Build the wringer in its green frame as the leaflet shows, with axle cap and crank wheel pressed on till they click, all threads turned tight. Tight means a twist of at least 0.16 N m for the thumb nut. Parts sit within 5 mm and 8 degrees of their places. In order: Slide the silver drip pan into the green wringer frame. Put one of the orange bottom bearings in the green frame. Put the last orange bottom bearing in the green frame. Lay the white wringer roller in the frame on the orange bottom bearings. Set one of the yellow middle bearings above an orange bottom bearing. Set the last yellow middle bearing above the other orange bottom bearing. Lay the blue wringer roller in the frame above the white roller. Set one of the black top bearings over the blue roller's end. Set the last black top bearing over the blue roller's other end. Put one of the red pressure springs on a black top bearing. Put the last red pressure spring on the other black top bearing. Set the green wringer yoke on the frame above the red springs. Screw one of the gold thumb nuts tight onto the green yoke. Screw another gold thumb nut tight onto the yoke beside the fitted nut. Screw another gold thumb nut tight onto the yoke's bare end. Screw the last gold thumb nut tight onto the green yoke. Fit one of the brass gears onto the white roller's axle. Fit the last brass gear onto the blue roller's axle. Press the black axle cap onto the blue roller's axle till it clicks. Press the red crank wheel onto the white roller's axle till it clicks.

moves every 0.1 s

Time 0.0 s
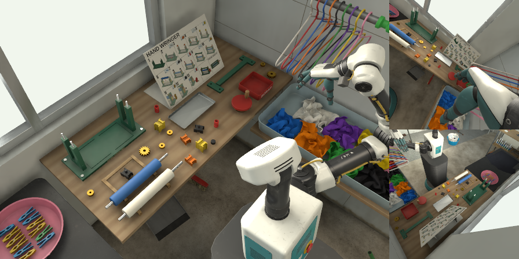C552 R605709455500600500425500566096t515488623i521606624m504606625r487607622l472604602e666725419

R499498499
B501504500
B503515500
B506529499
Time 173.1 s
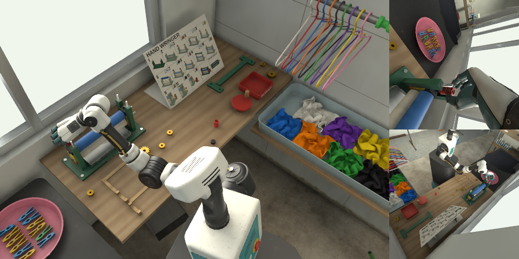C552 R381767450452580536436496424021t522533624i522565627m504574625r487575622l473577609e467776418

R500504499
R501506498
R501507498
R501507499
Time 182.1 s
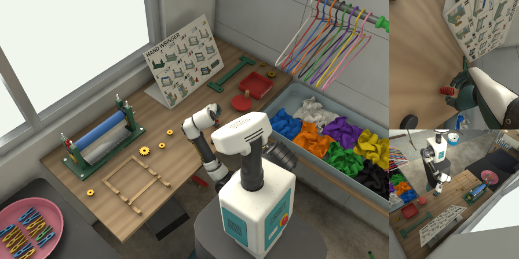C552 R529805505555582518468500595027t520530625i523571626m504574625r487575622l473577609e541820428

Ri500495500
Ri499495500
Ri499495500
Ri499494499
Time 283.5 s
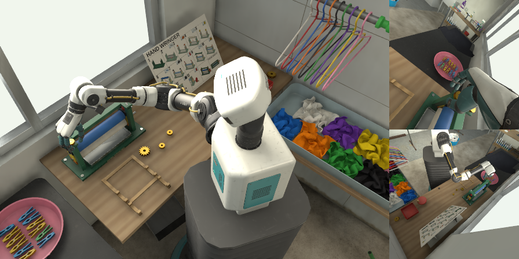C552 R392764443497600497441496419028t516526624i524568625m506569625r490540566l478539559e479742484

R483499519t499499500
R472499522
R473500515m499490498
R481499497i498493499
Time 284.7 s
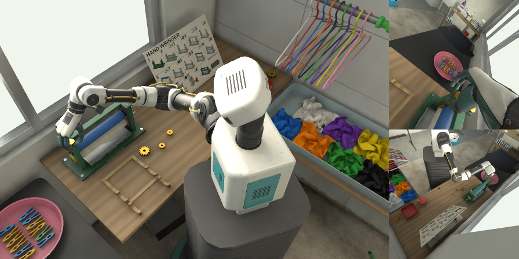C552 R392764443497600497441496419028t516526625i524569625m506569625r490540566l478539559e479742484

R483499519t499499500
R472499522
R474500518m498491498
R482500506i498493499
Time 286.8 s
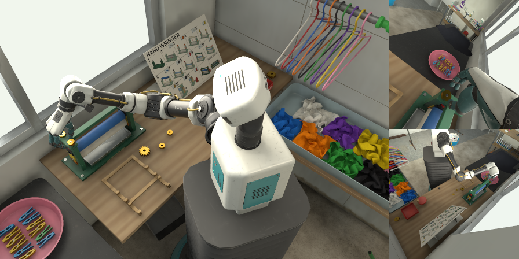C552 R383764444497600497441496419031t509523624i524568625m506569625r490540566l478539559e470746473

R525498484t507502501
R523498496t509507500
R518499512
R503499521t500501499
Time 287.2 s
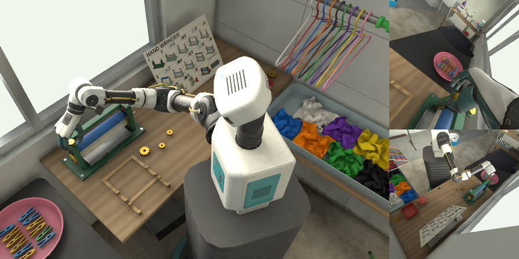C552 R392764442497600497441496419029t516525625i524569625m506569625r490540566l478539559e478743483

R486499521
R474499521t499499500
R472499519m499491498
R479499503
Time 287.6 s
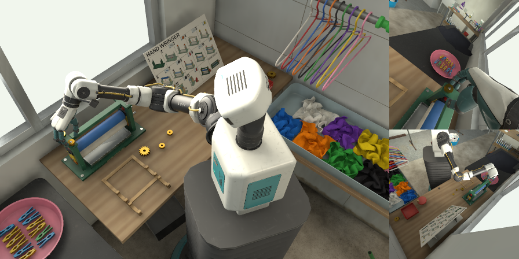C552 R384763450498600496441495419032t516525624i525574626m506570625r490540566l478539559e472743478

R489499483i499493499m500499500
R504499474i500499500
R516499476t499501500
R522498481t500501500
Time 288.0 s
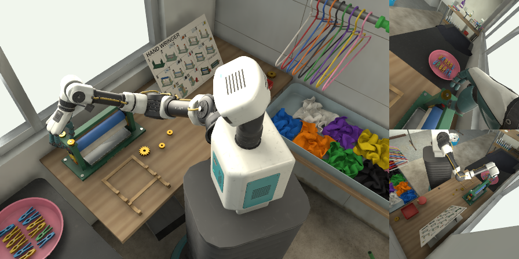C552 R383764444498600497441496419032t510522625i524568625m506568625r490540566l478539559e470746473

R524498484t505504500
R523499496t507508499
R518499512
R503498520t500501500
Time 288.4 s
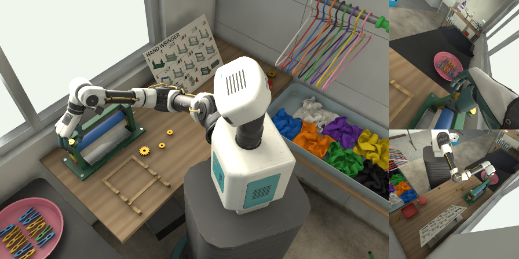C552 R392764442497600497441496419028t516526624i524569625m506568625r490540566l478539559e478743483

R486498520t499499500
R474499521
R472500520m499492498
R479501502
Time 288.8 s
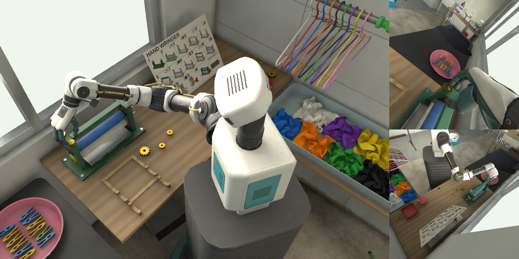C552 R384763450497600496441495419031t515525624i525572626m506569625r490540566l478539559e472742479

R489501482i499495499m500499500
R503498474i499499500
R516498477m500501500
R522498481i500501500
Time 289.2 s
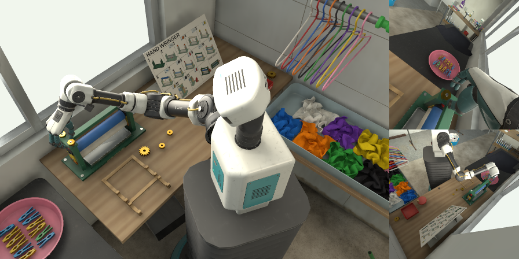C552 R383764444497600497441496419031t510522624i523569625m506568625r490540566l478539559e470746474

R524498483
R523499496t507507500
R518499512
R503499520t501501500
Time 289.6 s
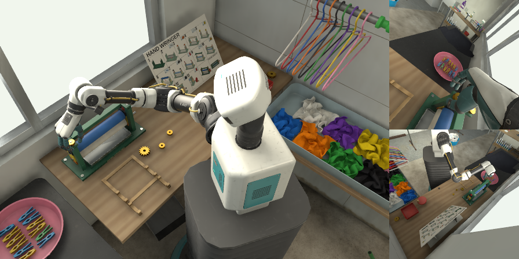C552 R392764442497600497441496419029t516526624i524569625m506569625r490540566l478539559e478743483

R487499520
R475499520t499499500
R471501520m498494499
R477503502m499495500
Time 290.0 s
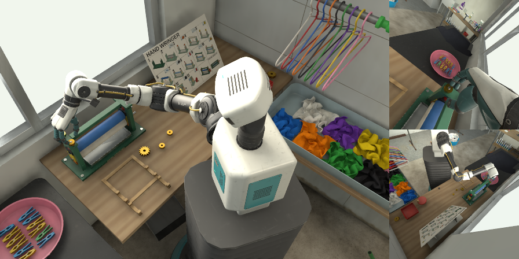C552 R384763450497600496441495419030t515525624i524571625m506570625r490540566l478539559e472742479

R487502483i499497500m500499500
R503498474i500499500
R515498478
R517499492
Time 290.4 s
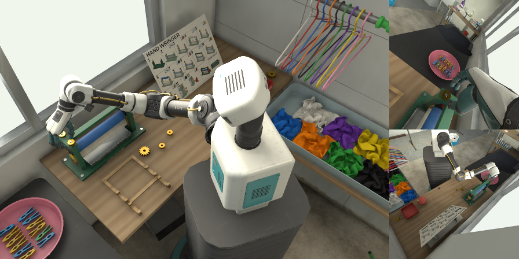C552 R383764444497600497441496419031t510523624i524569625m506568625r490540566l478539559e470746473

R513499502499502500500t505503500
R508499504500513498500t507504500
R505500502501525496500t504503500
R503500499501532497500t501500500
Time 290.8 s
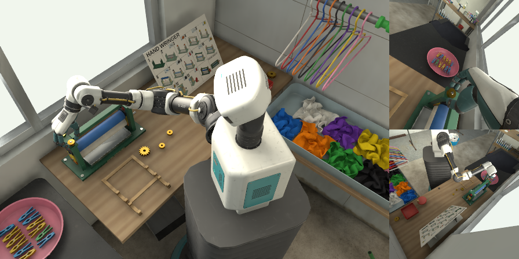C552 R387764445500600497428498431028t516525624i524569625m506568625r490540566l478539559e475746478

R502500498501532499500
R501500499500520500500t499499500
R501501499
hold
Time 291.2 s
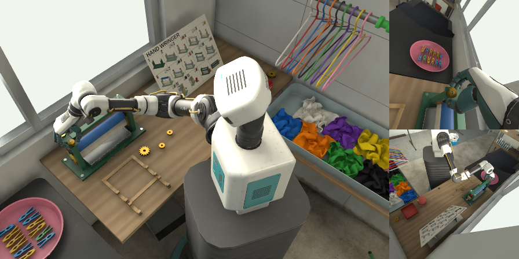C552 R387765445500600498411499455029t516525624i524569625m506569625r490540566l478539559e478750478

hold
R501499499
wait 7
Rt499505500i500496500m500495500
hold
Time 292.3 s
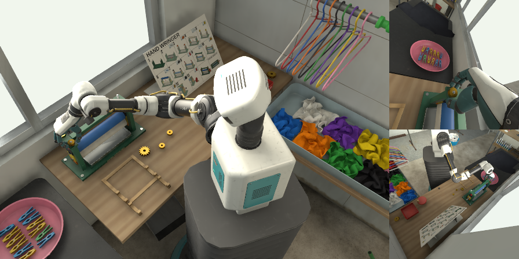C552 R387765445500600498411499455027t515526624i524568625m506568625r490540566l478539559e478750477

Rt500505500i500496500m500501500
Rt500504500i500495500m500501500
Rt500499500i500498500
Rt501513496i499494498m500492497r500500499l501500499
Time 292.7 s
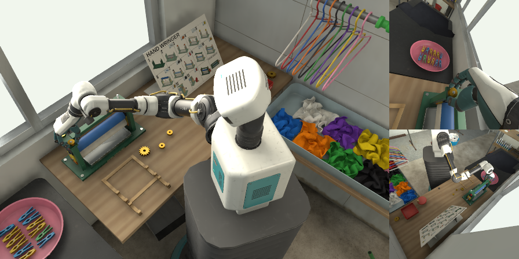C552 R387765445500600498411499455022t515529625i524564626m506568626r490540566l478539559e478750477

Rt503524491i498489496m499486495r500500497l501501497
Rt503528489i497486495m499484494
Rm499486494r500500497l501500497
Rm500485494r500500497l500500498
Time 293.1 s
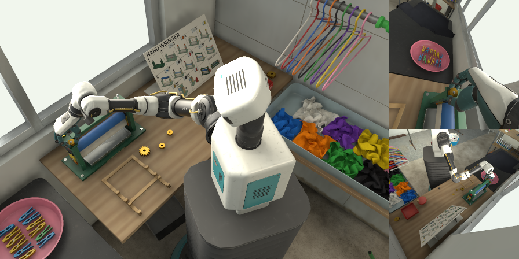C552 R387765444500600498411499455018t516532624i523563625m506566625r490540562l479539556e478750477

R501498499500507500500t502528488i498486495l500500498
R500498499500519500500t502527489r500500497l500500498
R500498499501533500500t502526489i498487495l500501498
R500498499501543500500t504528488r500501497l500501498
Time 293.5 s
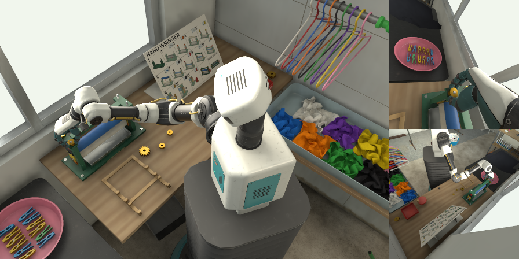C552 R387765444500600498401499485017t512532623i524561624m507567625r491540559l479540553e478755472

R500498500501550500500t507534484i498485494m498481491l500501498
R499498500501552500500t510537482i497484494m498478490
R500498501501550500500r499501499l500501499
R501497501501542500500t515537481l500501499
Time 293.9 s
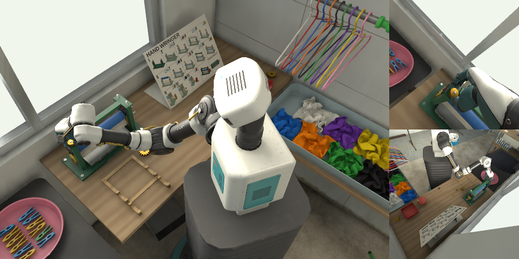C552 R386765444498600498414499551015t504533622i524559624m507567625r490541557l478541551e472765446

R502497501501532499500t518536482i497487494r499501499
R502497501501517499500t520534484i498488495m498479490r500501499
Rt521533485i498489496m498479491
Rt522532485i497490496r500501499
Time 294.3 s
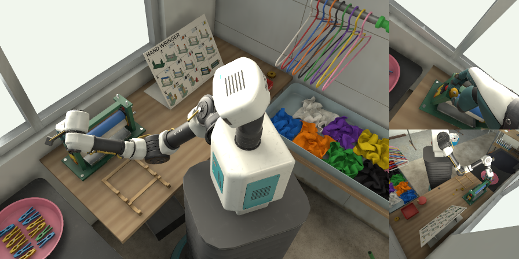C552 R386765444498600499427499568015t505533622i525559624m505566625r490542556l478542551e469765436

Rt523531486m500480491
Rt518526489i496490496m500485493
R501497500500501500500t508511498i498495499m500493498
Rt499500500i500499500m499500500
Rt499497500i500502500m500503500
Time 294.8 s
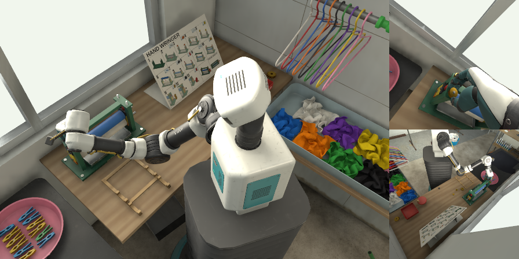C552 R386765444498600499427499568017t505532623i526561625m505567626r490543556l478542551e469765436

R502498500t500496500i500504500m500504500
Rt505490501i500509500m500508500r500500503l500499503
Rt508491501i500509500m501505500r500499504
Rt508495501i498506500m501500500r500498507l501498506
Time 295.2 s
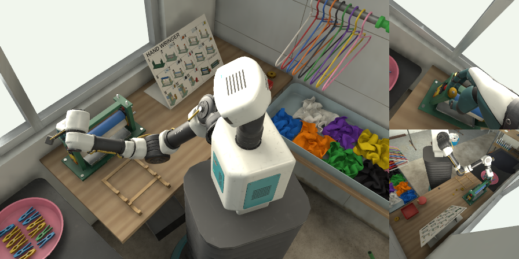C552 R386765444498600499427499569034t509523624i526570625m505574626r490542558l478541553e469765436

hold
Rt503500501r500501503l500500503
Ri500499501r500500502l500500502
Rr500499503l500500502
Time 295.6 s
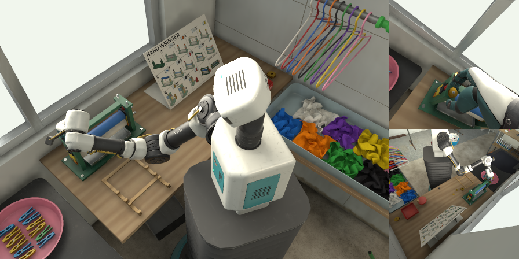C552 R386765444498600499427499568035t514522625i524572626m506571626r490541564l478540558e469765436

hold
hold
R501487499
R502477498501499500500
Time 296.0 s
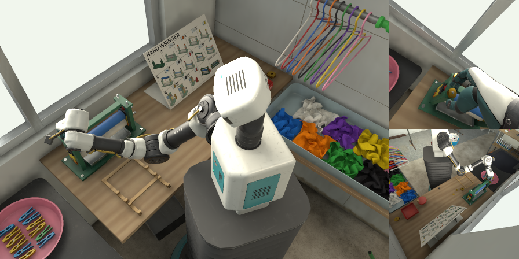C552 R386762444498600499427499568035t514522625i524571626m506571626r490540566l478540559e468764436

R507473495502491500500
R513479492504482499500
R518487489505477499500
R521494487505475499500
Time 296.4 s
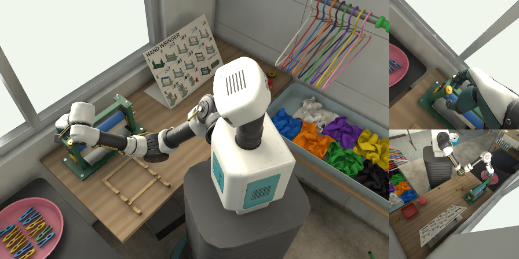C552 R391756441499600504412497548035t514522625i524571626m506571626r490540566l478540559e468764437

R523499486505475499500
R524502486506475498500
R525505485506475497500
R525507484506476497500
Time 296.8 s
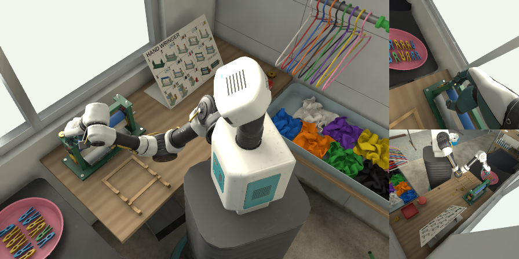C552 R401757436499599513401497514035t514522625i524571626m506571626r490540566l478540559e475769440

R522508486505479497500
R518506489504483498500
R511503494502490499500
R505500497
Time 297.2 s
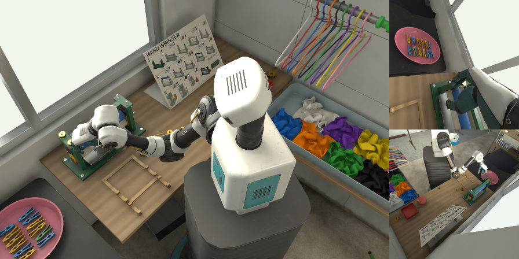C552 R407760433498598517400499493035t514522625i524571626m506571626r490540566l478540559e481772442

hold
hold
B500500497
B500502490
B501504479
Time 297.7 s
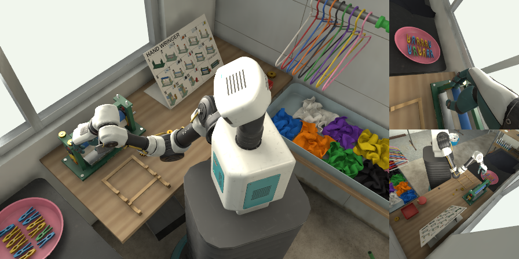C552 R407760434498599517400499495035t514522625i524571626m506571626r490540566l478540559e482772443

B501506467
B501508456
B501510446
B502511438
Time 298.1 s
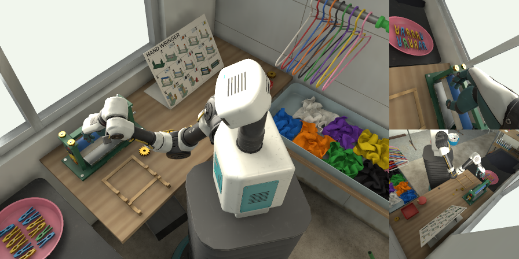C552 R415760447500599517400499508035t514522625i524571626m506571626r490540566l478540559e490772446

B502512432
B503513426
B503513423
B503513421
